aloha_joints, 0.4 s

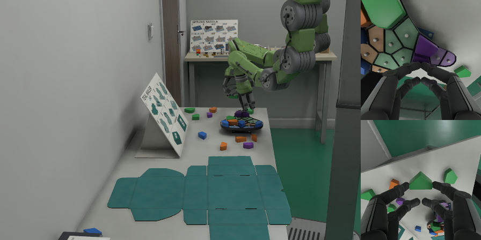R joints 24 -8 55 53 143 133 -70, 478 -315 94, 0 23 -97, -100 1 0, 44, tips 18 -30 146, 18 30 147, -18 9 141, -18 -9 141. L joints -45 3 37 61 146 131 -59, 353 -151 78, -20 -12 -97, 51 -86 0, 0, tips 18 6 144, 18 -8 144, -18 -8 146, -18 8 146. Torso joints 767. Base. Camera -133 1894 769, 36 -87 -34, -93 -37 -3
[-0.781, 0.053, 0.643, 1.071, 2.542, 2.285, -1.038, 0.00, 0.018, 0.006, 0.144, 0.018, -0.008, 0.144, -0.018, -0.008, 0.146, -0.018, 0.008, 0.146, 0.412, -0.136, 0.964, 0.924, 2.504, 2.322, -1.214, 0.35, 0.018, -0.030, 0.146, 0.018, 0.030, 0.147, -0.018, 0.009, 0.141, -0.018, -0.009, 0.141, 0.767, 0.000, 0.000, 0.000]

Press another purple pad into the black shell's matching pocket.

[-0.778, 0.067, 0.591, 1.056, 2.584, 2.216, -1.006, 0.08, 0.018, 0.013, 0.148, 0.018, -0.012, 0.148, -0.018, -0.011, 0.147, -0.018, 0.011, 0.147, 0.400, -0.098, 1.000, 0.814, 2.451, 2.356, -1.504, 0.24, 0.018, -0.014, 0.142, 0.018, 0.008, 0.140, -0.018, 0.008, 0.141, -0.018, -0.009, 0.141, 0.766, 0.000, 0.000, 0.000]
